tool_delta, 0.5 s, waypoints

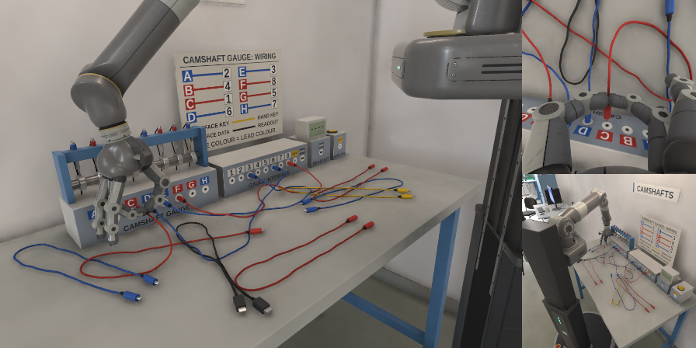R -273 330 720, 19 98 3, -68 15 -72, 0, tips 0 -13 158, 30 95 176, 0 8 161, -30 96 176. Base. Camera 1255, -1 33 95, 100 4 0

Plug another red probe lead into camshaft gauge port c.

R484503522500498500500t500507496i500501500m500488492r500500500 B500500500
